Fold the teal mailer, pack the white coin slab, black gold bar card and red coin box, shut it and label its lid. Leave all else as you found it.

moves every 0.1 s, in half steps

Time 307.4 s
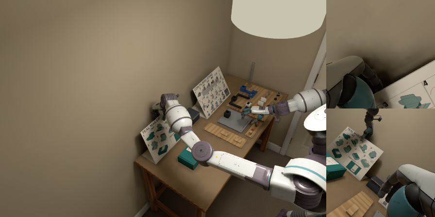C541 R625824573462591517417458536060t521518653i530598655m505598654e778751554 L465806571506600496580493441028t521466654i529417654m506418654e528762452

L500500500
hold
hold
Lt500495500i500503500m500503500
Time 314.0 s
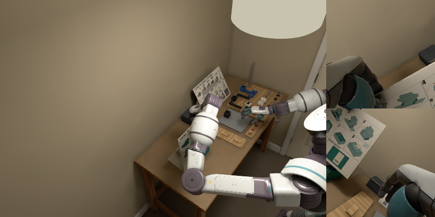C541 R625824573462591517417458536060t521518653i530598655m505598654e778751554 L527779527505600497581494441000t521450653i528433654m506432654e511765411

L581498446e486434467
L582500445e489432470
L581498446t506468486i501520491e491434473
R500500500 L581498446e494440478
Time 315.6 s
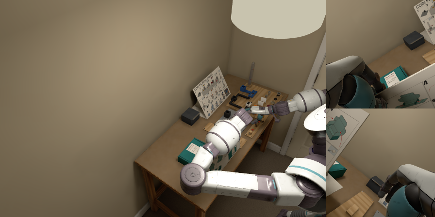C541 R625824573462591517417458536060t521518653i530598655m505598654e778751554 L564790503506600496580493441000t522450653i534434654m506431654e508743402

L500538500
L500520500
Lt507469486i499520491
hold
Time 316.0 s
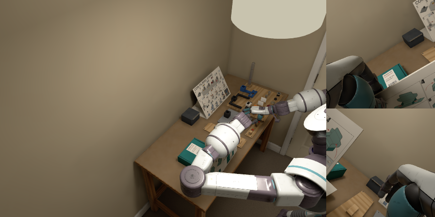C541 R625824573462591517417458536060t521518653i530598655m505598654e778751554 L564796503506600495580493441000t521449653i529433654m506432653e508747402

hold
hold
L506512503e500500506
L510524505e501508510
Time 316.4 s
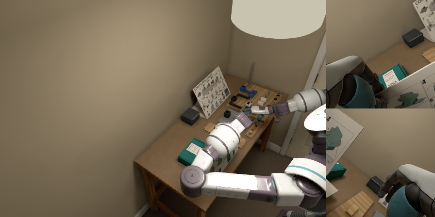C541 R625824573462591517417458536060t521518653i530598655m505598654e778751554 L564796503506600496580493441000t522450653i531433654m506432653e508747402

L510530505e501514510
L504526502e500514503
L499520501e500510500
L494514503e500508497
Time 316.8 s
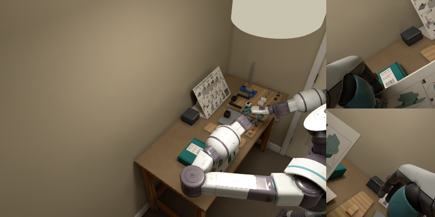C541 R625824573462591517417458536060t521518653i530598655m505598654e778751554 L565802504506600496580493441000t522450653i531433654m506432654e508749403

L487510509e500504497
L481510515
L476510519
L475512520
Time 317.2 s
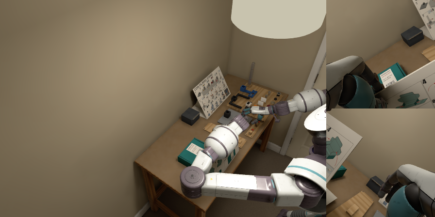C541 R625824573462591517417458536060t521518653i530598655m505598654e778751554 L562803506506600496580493441000t522450653i531433654m506431654e508750403

L476514519
L482514516
L490512509
L496510504
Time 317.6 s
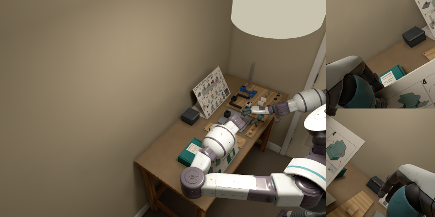C541 R625824573462591517417458536060t521518653i530598655m505598654e778751554 L558805510506600496581493441000t522449653i531433654m506431654e508751403

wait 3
L501506499500500500500t503484494i498511495m500506497
Lt500501500i500501500m500501500
L501502499i500499500m500499500
hold
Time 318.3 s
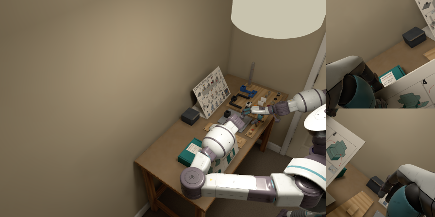C541 R625824573462591517417458536060t521518653i530598655m505598654e778751554 L557805510506600496581493441000t521451653i531431655m506430654e508751403

Lt501500500i500500499m500499500
Lt500501500i500499500
L501500499t500505500i500496500m500495500
L500498500t500511500i500491500m500490500
L497488503t500514500i499488500m500487500
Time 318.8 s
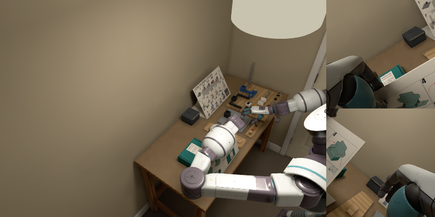C541 R625824573462591517417458536060t521518653i530598655m505598654e778751554 L558805510506600496581493441010t522456653i531426655m506424654e508751403

L494476505t500513500i499485499m500488500
L491460508t500512500i499484499m500490500e500472503
L485446511t500511500i498485499m500490500e500466503
L477424510t500511500i499491500m500489500e499458496
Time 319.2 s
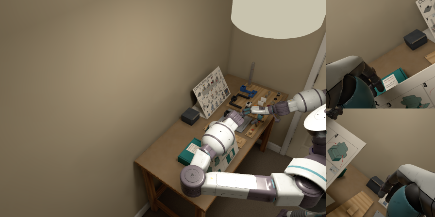C541 R625824573462591517417458536060t521518653i530598655m505598654e778751554 L556800511506600496581493441039t521470653i530410654m506412654e508747403

L469410498500504500500t500511500i500494501m500489500e497454476
L464422460501512501500m500494500
L460448420503518503500m500498500
L461472392503520503500m500501500
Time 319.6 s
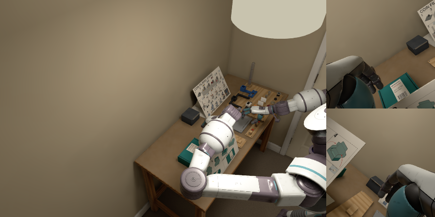C541 R625824573462591517417458536060t521518653i530598655m505598654e778751554 L550784508505600496577494437060t521481653i530401655m506400654e507741391

L462476386504522502500i500501500e508500345
L463480388503522500500e518500338
L463480391501522501500e528502337
L463482391501522501500e541506339
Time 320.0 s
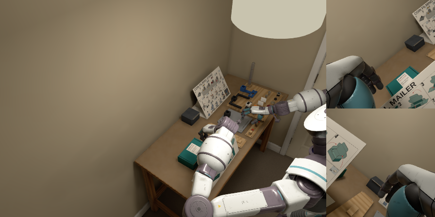C541 R625824572462591517417458536060t521518653i530598655m505598654e778751554 L541779483502600498566497425060t521482653i530402655m506401654e510741359

L463482391501522501500e551508338
L462480389501522501500e563504343
L466482394501520501500e568510358
L476484432503514500500e550506406
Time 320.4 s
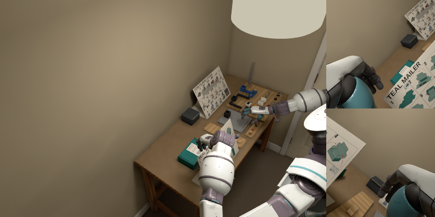C541 R625824573462591517417458536060t521518653i530598655m505598654e778751554 L534775461500600500554500416060t521482653i530402655m506401654e522742329

L491498473
hold
L498502507
hold
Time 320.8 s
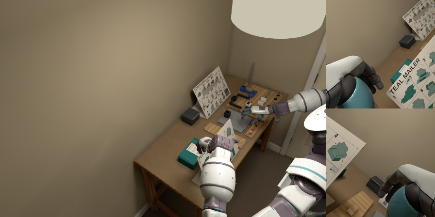C541 R625824573462591517417458536060t521518653i530598655m505598654e778751554 L533775458500600500551500414060t521482653i530402655m506401654e525743323

hold
hold
L500500494
L500500497
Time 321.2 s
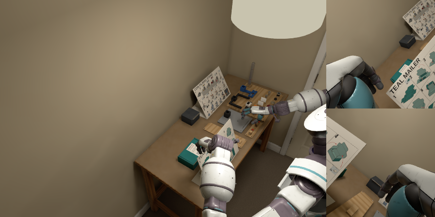C541 R625824572462591517417458536060t521518653i530598655m505598654e778751554 L533774457500600500551500414060t521482653i530402655m506401654e525743323

hold
hold
hold
hold
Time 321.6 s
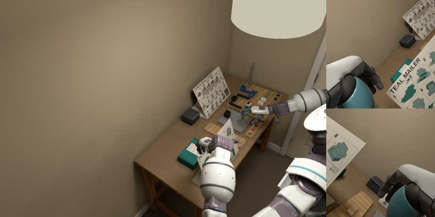C541 R625824573462591517417458536060t521518653i530598655m505598654e778751554 L533774457500600500551500414060t521482653i530402655m506401654e525743323

hold
hold
hold
hold
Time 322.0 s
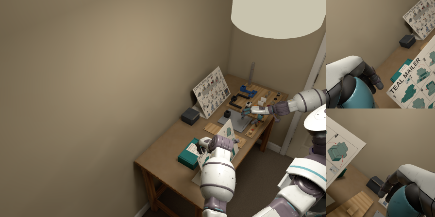C541 R625824573462591517417458536060t521518653i530598655m505598654e778751554 L533774457500600500551500414060t521482653i530402655m506401654e525743323

hold
hold
hold
hold
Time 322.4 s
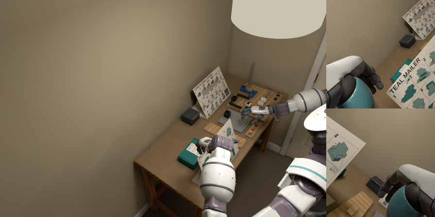C541 R625824573462591517417458536060t521518653i530598655m505598654e778751554 L533774457500600500551500414060t521482653i530402655m506401654e525743323

done
